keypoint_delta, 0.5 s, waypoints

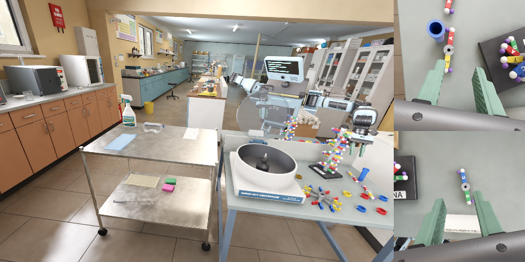R 585 401 1319, 5 93 -37, -99 1 -11, 36. L 1001 471 861, -15 91 -39, -93 0 37, 36. Base. Camera 618, 2 40 92, 100 -6 0

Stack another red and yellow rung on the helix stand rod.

L480590461541506480549505529 B500500500
